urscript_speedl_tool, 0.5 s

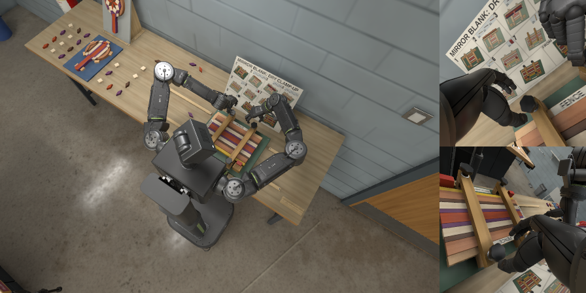R 186 1207 672, 0 100 0, -100 0 -2, 49, tips 13 8 104, 20 70 105, 5 71 106, -8 34 55, -18 33 50. L 61 1207 756, 1 100 0, -55 0 -83, 49, tips 12 -8 104, 20 -70 105, 5 -70 105, -8 -34 56, -18 -33 50. Base. Camera 1355, 0 92 39, 100 0 0

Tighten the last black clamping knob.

speedl(in_tool([0.002, -0.006, 0.067, 0.00, 0.00, 0.00]), a=5) # right
rq_move(113) # right
set_thumb([0.000, 0.003, 0.000]) # right
set_index([0.000, -0.002, 0.000]) # right
set_middle([0.000, -0.004, -0.001]) # right
set_ring([0.000, 0.000, 0.002]) # right
set_little([0.000, 0.000, 0.003]) # right
speedl(in_tool([0.006, -0.002, 0.067, -0.01, -0.01, 0.02]), a=5) # left
rq_move(113) # left
set_thumb([0.001, -0.001, 0.000]) # left
set_index([0.000, 0.001, 0.000]) # left
set_middle([0.000, 0.003, 0.000]) # left
set_ring([0.000, 0.000, 0.002]) # left
set_little([-0.001, 0.001, 0.004]) # left
set_base([0.000, 0.000, 0.000])
